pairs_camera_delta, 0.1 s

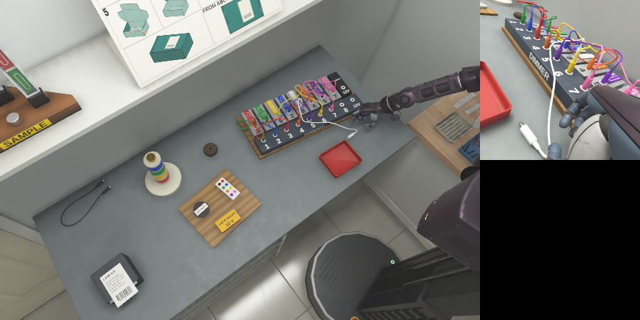R 476 -140 1385, -15 66 73, -87 -44 22, 11, tips 14 23 91, 14 56 92, 5 37 63, -8 34 55, -18 33 50. Base. Camera 1261, -2 -42 -91

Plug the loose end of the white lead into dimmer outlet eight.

position x=-1 y=+2 z=+3 rotation rx=-0.8 ry=+3.3 rz=+8.3 grip=-1 thumb thumb_x=+0 thumb_y=+0 thumb_z=+0 index index_x=+0 index_y=+0 index_z=+0 middle middle_x=+0 middle_y=+0 middle_z=+0 ring ring_x=+0 ring_y=+0 ring_z=-1 little little_x=+0 little_y=+0 little_z=-1
